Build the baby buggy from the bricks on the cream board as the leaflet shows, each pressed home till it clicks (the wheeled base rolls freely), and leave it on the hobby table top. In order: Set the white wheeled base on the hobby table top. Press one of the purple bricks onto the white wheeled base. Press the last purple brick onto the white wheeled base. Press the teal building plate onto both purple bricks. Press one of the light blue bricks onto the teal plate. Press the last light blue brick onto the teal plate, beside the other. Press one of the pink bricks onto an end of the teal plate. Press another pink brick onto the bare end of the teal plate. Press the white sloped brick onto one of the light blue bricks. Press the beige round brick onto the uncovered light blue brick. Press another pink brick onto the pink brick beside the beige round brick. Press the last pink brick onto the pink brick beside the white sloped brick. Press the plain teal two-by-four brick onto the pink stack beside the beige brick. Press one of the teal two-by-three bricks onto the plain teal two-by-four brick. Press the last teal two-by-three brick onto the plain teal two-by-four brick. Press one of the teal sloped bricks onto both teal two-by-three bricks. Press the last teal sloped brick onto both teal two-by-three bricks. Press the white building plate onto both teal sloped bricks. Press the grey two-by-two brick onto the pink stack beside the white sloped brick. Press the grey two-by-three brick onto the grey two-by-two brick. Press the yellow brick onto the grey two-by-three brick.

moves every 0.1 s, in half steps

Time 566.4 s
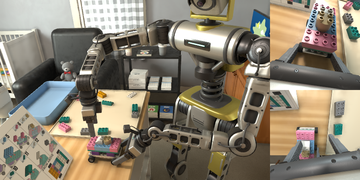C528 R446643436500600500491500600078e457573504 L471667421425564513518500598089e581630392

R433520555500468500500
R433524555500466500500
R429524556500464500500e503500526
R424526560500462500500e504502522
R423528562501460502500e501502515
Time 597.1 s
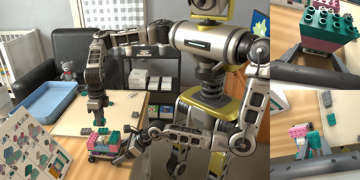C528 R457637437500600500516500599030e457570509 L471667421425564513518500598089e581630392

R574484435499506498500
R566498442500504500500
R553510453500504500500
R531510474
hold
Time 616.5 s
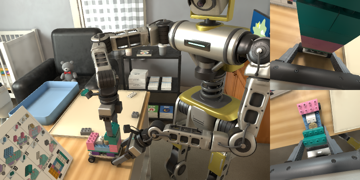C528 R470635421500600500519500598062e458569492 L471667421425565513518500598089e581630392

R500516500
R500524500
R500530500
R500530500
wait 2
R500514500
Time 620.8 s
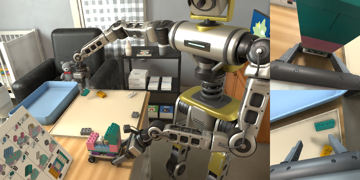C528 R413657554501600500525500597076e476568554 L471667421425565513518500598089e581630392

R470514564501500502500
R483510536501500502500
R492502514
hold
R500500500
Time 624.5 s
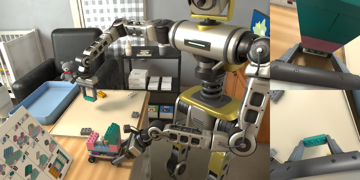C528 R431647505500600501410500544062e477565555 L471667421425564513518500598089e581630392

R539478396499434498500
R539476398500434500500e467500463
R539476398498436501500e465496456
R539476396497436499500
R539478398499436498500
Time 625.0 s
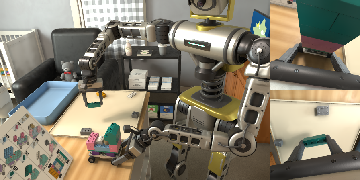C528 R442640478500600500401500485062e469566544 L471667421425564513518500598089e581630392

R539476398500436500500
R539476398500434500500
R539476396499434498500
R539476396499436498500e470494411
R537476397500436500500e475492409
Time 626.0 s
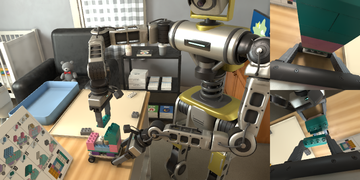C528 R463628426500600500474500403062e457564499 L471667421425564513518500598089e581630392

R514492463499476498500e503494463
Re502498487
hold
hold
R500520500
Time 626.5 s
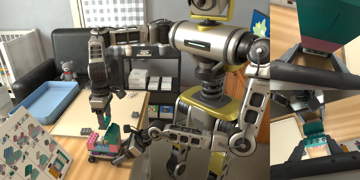C528 R464627423500600500481500402062e457563494 L471667421425564513518500598089e581630392

R502536499
R502534499
R499520498
R500512500
R500510500
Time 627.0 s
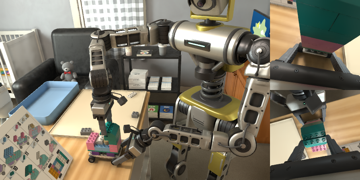C528 R464634423500600500481500402062e457566493 L471667421425564513518500598089e581630392

R500508500
R498508501
hold
hold
R500514500
R500520500
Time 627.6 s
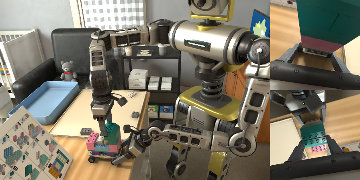C528 R464635423500600500481500402062e457567493 L471667421425564513518500598089e581630392

hold
R501514502
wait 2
R501508502
R501502502
hold
R500500500500500500514
hold
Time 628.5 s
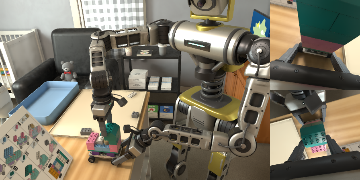C528 R464635423500600500481500402074e457567493 L471667421425564513518500598089e581630392

R500500500
hold
R500496500500500500496
R501476502
R502458512
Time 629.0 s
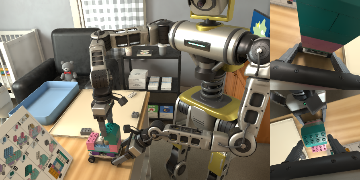C528 R465633423500600500481500402072e457566494 L471667421425565513518500598089e581630392

R505462543500504500500
R511478577500508500500
R514494597500510500500
R516504603500510500500
R517518605502512499500
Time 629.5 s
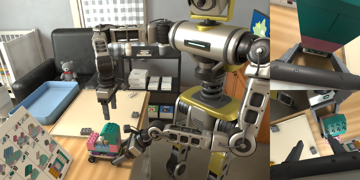C528 R467628442500600499474499403072e457563513 L471667421425564513518500598089e581630392

R516526603502512499500
R516530601502512499500
R518530600500512500500
R518532602500510500500
R516532603502510499500
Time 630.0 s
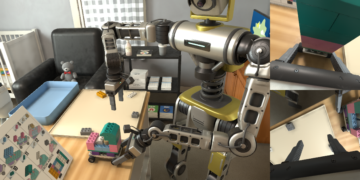C528 R472635470499600499464499407072e466566540 L471667421425564513518500598089e581630392

R516530601502512499500
R516530601500512500500
R516530601500510500500
R516530601502510499500
R516530601502510499500
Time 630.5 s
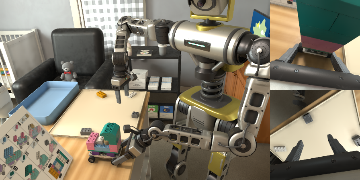C528 R476643497500600500455500411072e487563564 L471667421425564513518500598089e581630392

R518530602500512500500e598478558
R518530602500512500500e598476547
R516530601500512500500e595474538
R516530601502510499500
R516530601500510500500
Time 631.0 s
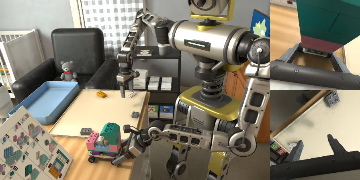C528 R481651524500600500446500416072e512556575 L471667421425564513518500598089e581630392

R516530601500510500500
R514528597500512500500e553478506
R513524582502510499500e542490504
R511520566502508499500e526492501
R506512538
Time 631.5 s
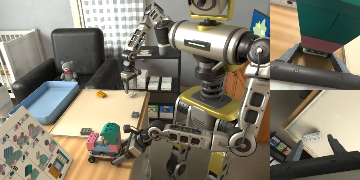C528 R485658547500600500439500421072e524551577 L471667421425564513518500598089e581630392

hold
hold
hold
hold
hold
R499500496
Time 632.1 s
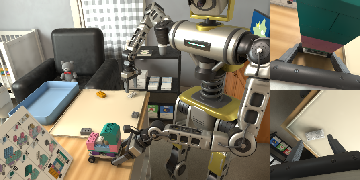C528 R485659549500600500438500421072e525551577 L471667421425564513518500598089e581630392

hold
hold
hold
R502516499
R503532501
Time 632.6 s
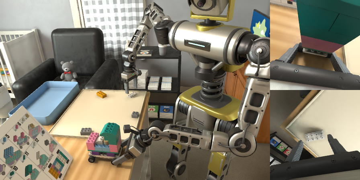C528 R485661548500600500438500421072e524551577 L471667421425564513518500598089e581630392

R501538502
R500532500
R499520498
hold
hold
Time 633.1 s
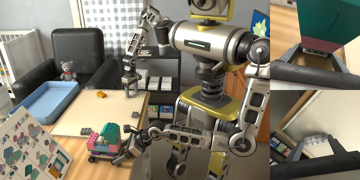C528 R485667548500600500438500421072e519555577 L471667421425564513518500598089e581630392

R500500500500500500460
R500500500500500500460
R500500500500500500460
R500500500500500500490
R499498498500500500490
R497482486500498500490e511496502
R495464470500494500500e513490502
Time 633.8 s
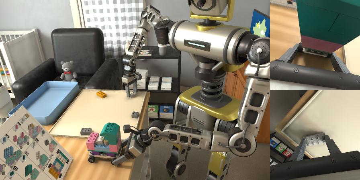C528 R485665547500600500439500421056e520554577 L471667421425565513518500598089e581630392

R490456444500492500500e500496500
R487456424499490498500e485506499
R484460410500490500500
R486466403500490500500
R484468399500490500500
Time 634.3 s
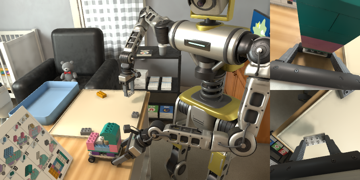C528 R482654527500600500446500416056e514556576 L471667421425564513518500598089e581630392

R484468399500490500500
R485468401500490500500
R485470401498490501500
R485470401497490499500
R483468402499488498500
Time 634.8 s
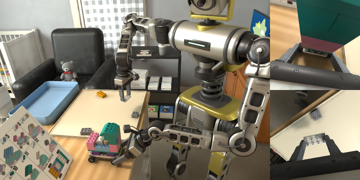C528 R479645501500600500454500411056e491563566 L471667421425564513518500598089e581630392

R483468402500488500500
R484468399500490500500
R485468401500490500500
R485468401500490500500e428494409
R485470401498490501500e439488403
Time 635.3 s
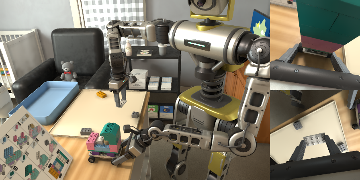C528 R475637474500600501463501407056e468565544 L471667421425565513518500598089e581630392

R482468400498490501500
R485468401500490500500
R485468401500490500500
R484470399498490501500
R484474399498490501500
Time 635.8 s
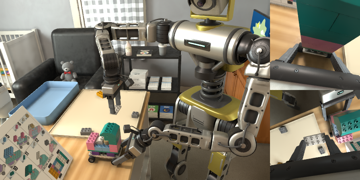C528 R471628448500600500471500404056e458562518 L471667421425565513518500598089e581630392

R484484399500488500500
R483494402500488500500
R485504412500490500500
R488510428498494501500
R494508460
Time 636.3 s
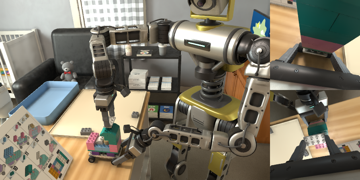C528 R467627423500600501480501402056e457562494 L471667421425564513518500598089e581630392

R498504488498498501500
R498502501
hold
hold
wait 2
R499500503
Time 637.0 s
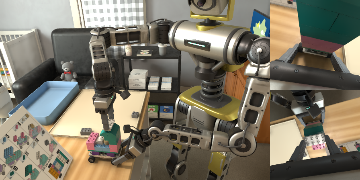C528 R467627422500600500481500402056e457563493 L471667421425565513518500598089e581630392

hold
hold
hold
R500506500e499496498
R500512500e501498496
R499512498
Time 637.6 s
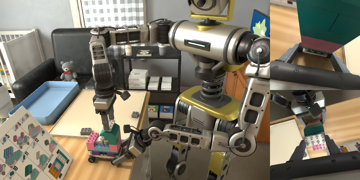C528 R467629422500600500481500402056e457562493 L471667421425564513518500598089e581630392

R499510498
R500514500
R498520501
R498528501
R499534503
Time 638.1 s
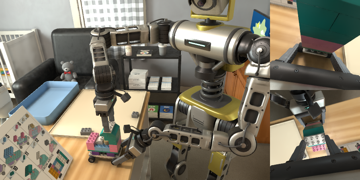C528 R467630422499600500481500402057e457563492 L471667421425564513518500598089e581630392

R499530503
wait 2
R499516503
R499502503
R500500500
R500500500501500497513
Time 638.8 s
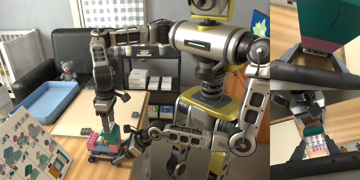C528 R467630422499600500481499402056e457564493 L471667421425564513518500598089e581630392

hold
hold
hold
R499498503500502500500
R502482510500506500500
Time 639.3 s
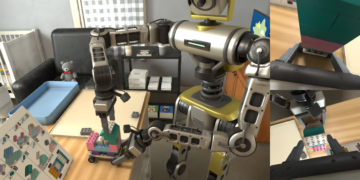C528 R467630423500600500480500402069e457564493 L471667421425564513518500598089e581630392

R506468521500514500500
R517474545500530500500
R523492568500544500476
R526508582500548500500
R526518582502546499500
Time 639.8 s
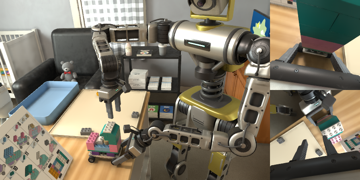C528 R472627438500600499449499414045e457562506 L471667421425564513518500598089e581630392

R527532580502550499500
R526544578500556500500
R528552581500560500500e515516569
R528552583502560499500
R528552583501558497500
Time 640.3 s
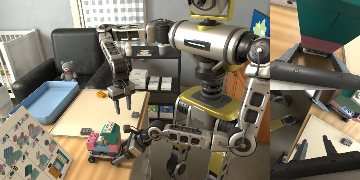C528 R480639460500600500413500450045e460566525 L471667421425564513518500598089e581630392

R526552582499558498500
R526552582500560500500
R528552583500560500500
R528552583500558500500
R527550580500556500500
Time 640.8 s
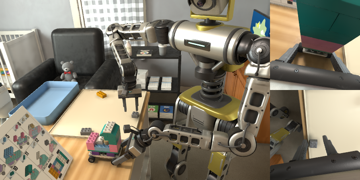C528 R487653482500600500400500502045e470570545 L471667421425564513518500598089e581630392

R523544568502548499500
R518534555502538499500
R510520533500522500500
R504508511500508500500
hold
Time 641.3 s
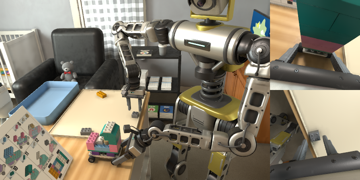C528 R490659492500600500403500526045e476569554 L471667421425564513518500598089e581630392

hold
hold
hold
R497500499
hold
R499500498
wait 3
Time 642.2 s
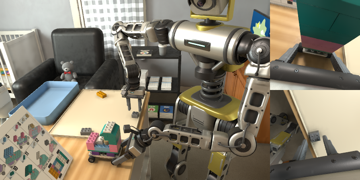C528 R490659491500600500403500525045e476570553 L471667421425564513518500598089e581630392

R500518500
R500534500
R500538500
R500532500
R500520500
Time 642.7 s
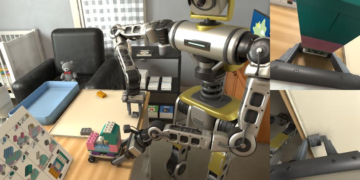C528 R490666491500600500403500525045e474573550 L471667421425564513518500598089e581630392

R500508500500500500460
R500502500500500500460
R500500500500500500469
hold
R497496499500502500500
R492480490500510500500
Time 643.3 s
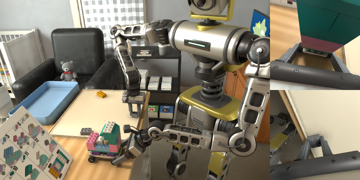C528 R490666491500600500403500526030e474573550 L471667421425564513518500598089e581630392

R485462476500520500500
R472450459500530500500
R463444445500540500500e476488470
R454444434500544500500
R452446428500544500500
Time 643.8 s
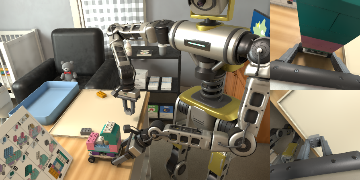C528 R482653480500600500415500553030e470570545 L471667421425564513518500598089e581630392

R452446426500544500500
R451446424500544500500
R449448425500544500500
R450448427500544500500
R450448427500544500500
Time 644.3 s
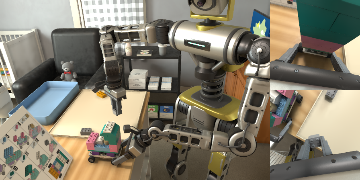C528 R470639460500600500443500582030e462569530 L471667421425564513518500598089e581630392

R452448426500544500500
R451448424500546500500e480478435
R452452426501546502500
R450472427501540502500
R453498430498536501500
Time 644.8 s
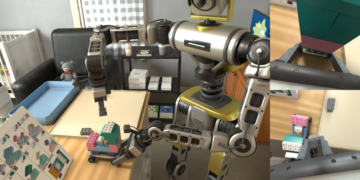C528 R457627440500600501481499598030e457565511 L471667421425564513518500598089e581630392

R458536439498540501500
R464564447500546500500
R470572458500542500500
R477562466499532503500
R487538481499516503500
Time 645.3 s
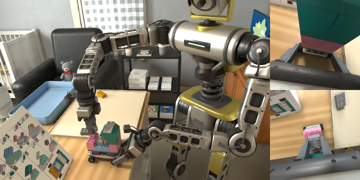C528 R448640426501600500517500599030e457572496 L471667421425564513518500598089e581630392

hold
R498502501500500500500
hold
R500500500
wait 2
R498506501
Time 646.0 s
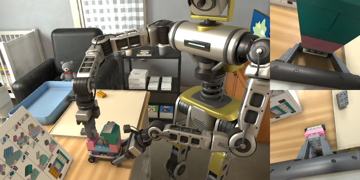C528 R447642426500600500519500598030e458572495 L471667421425564513518500598089e581630392

R496512501
R496514501
R498510501
R500508500
R500510500
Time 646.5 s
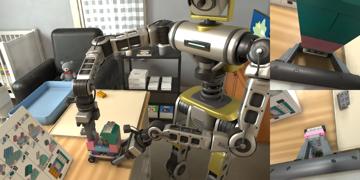C528 R447644426500600500519500598030e458574495 L471667421425564513518500598089e581630392

R500518500
R500526500
hold
hold
R500512500
